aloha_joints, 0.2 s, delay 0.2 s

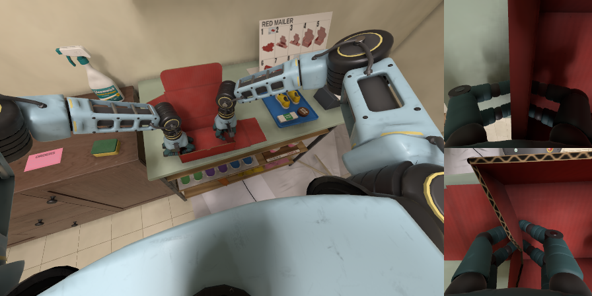R joints 95 34 -122 97 -88 59 154, 464 -116 22, 0 0 -100, 4 100 0, 0, tips 17 -5 130, 19 8 131, -19 8 129, -19 -5 130. L joints 97 15 -126 93 -85 59 -16, 443 87 6, 1 3 -100, 0 -100 -3, 4, tips 19 11 106, 19 -8 103, -19 -9 103, -19 11 104. Torso joints 702. Base. Head -17 61. Camera 114 23 572, 46 -17 -87, -30 -95 3
[1.701, 0.255, -2.203, 1.615, -1.477, 1.026, -0.279, 0.03, 0.019, 0.011, 0.106, 0.019, -0.008, 0.103, -0.019, -0.009, 0.103, -0.019, 0.011, 0.104, 1.665, 0.588, -2.128, 1.691, -1.533, 1.034, 2.683, 0.00, 0.017, -0.005, 0.130, 0.019, 0.008, 0.131, -0.019, 0.008, 0.129, -0.019, -0.005, 0.130, 0.702, 0.000, 0.000, 0.000, -0.305, 1.071]

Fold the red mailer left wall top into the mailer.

[1.652, 0.234, -2.220, 1.563, -1.493, 1.007, -0.293, 0.00, 0.019, 0.009, 0.105, 0.019, -0.005, 0.103, -0.019, -0.005, 0.104, -0.019, 0.007, 0.103, 1.661, 0.584, -2.127, 1.679, -1.528, 1.036, 2.672, 0.00, 0.019, 0.013, 0.120, 0.019, -0.022, 0.111, -0.019, -0.018, 0.112, -0.019, 0.021, 0.113, 0.701, 0.000, 0.000, 0.000, -0.302, 1.069]
